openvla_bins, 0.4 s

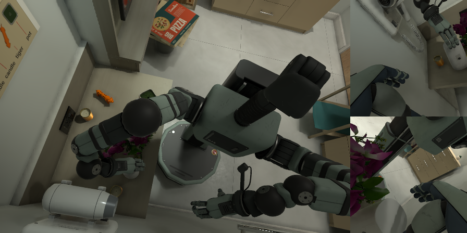R -184 191 758, -13 34 93, 98 -8 17, 81, tips 12 -15 101, 18 94 101, 3 95 103, -11 95 100. L 103 262 620, -22 18 96, 90 -35 27, 81, tips 13 10 103, 18 -89 104, 3 -89 105, -11 -90 102. Base. Camera 1007, 14 -34 -93

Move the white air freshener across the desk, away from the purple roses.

124 135 149 129 127 128 255 128 128 128 128 128 128 128 128 128 128 128 128 128 128 128 128 128 128 255 128 128 128 128 128 128 128 128 128 128 128 128 128 128 128
